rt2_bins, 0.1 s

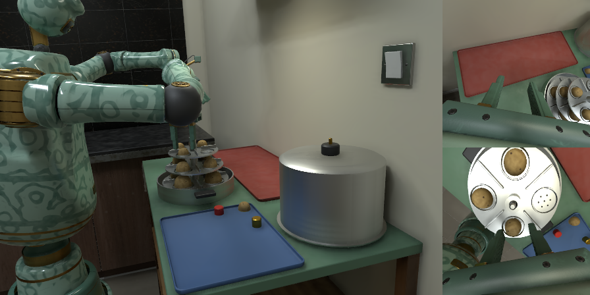R 428 -1 166, 0 0 -100, 87 -50 0, 45. L 569 297 267, 56 -30 -77, -48 -88 -1, 44. Base. Camera 279 -996 399, 25 94 -24, 96 -27 -6

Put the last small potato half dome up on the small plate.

0 138 115 135 128 128 128 152 128 128 128 128 128 128 152 128 128 128
